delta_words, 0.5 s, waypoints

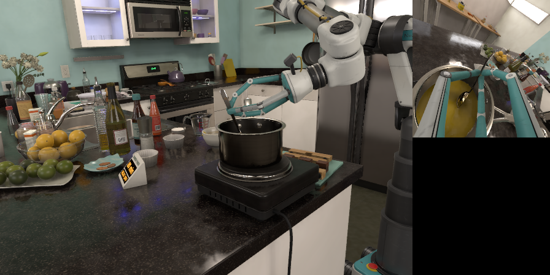R 56 148 750, -93 34 10, 7 -10 99, 0, tips 0 -8 198, 3 2 198, -3 2 199. Base. Camera 371, -2 28 96, 100 5 0

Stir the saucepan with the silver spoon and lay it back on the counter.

R right 12 down 2 near 10 tipnear 3 tipright 4 open 41t500523490i468482482m531482482 B500500500
